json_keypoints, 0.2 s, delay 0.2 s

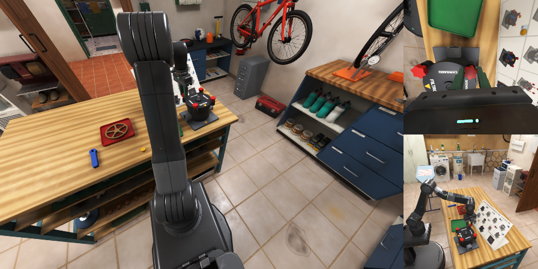R 593 -184 160, 0 0 -100, 94 33 0, 30. Base. Camera -95 -29 586, 62 -24 -74, -36 -93 0
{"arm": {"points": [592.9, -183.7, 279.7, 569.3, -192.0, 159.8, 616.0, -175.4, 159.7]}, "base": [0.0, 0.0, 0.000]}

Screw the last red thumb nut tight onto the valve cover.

{"arm": {"points": [593.2, -184.0, 278.8, 576.4, -172.5, 158.8, 609.5, -195.0, 158.7]}}
